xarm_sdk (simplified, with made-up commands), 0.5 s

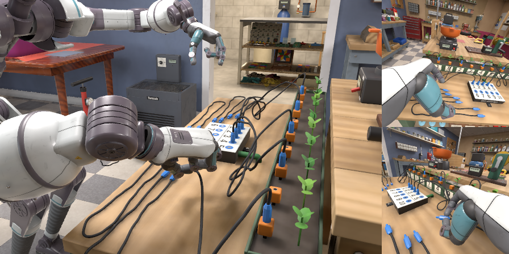R 860 -259 55, -4 50 -87, 85 47 23, 0, tips 24 42 133, 27 68 136, 9 56 79. L 692 286 192, 18 -62 -76, -96 -28 0, 50, tips 21 -9 153, 21 -106 154, 8 -54 93. Base. Camera 1084 -857 409, -35 86 -37, 93 37 0
right.set_servo_cartesian([860.0, -258.9, 55.2, 164.9, -26.3, 125.8])
right.set_gripper_position(0)
right.move_thumb(24.4, 41.8, 133.1)
right.move_index(27.4, 68.0, 135.6)
right.move_middle(8.7, 55.9, 78.6)
left.set_servo_cartesian([691.9, 286.4, 191.8, 179.9, -40.4, -73.6])
left.set_gripper_position(359)
left.move_thumb(21.3, -9.4, 153.4)
left.move_index(21.2, -106.0, 154.4)
left.move_middle(8.2, -54.2, 92.9)
base.move(0.0, 0.0, 0.0)

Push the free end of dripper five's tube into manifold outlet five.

right.set_servo_cartesian([857.6, -225.2, 69.4, 156.9, -9.8, 139.8])
right.move_thumb(25.3, 47.8, 130.1)
right.move_index(28.4, 62.0, 132.5)
right.move_middle(8.7, 56.0, 78.5)
left.set_servo_cartesian([691.8, 286.4, 192.0, 180.0, -40.4, -73.6])
left.set_gripper_position(355)
left.move_thumb(21.9, -9.6, 153.2)
left.move_index(21.3, -106.1, 154.4)
left.move_middle(8.1, -53.7, 92.5)
base.move(-0.1, 0.0, 0.0)
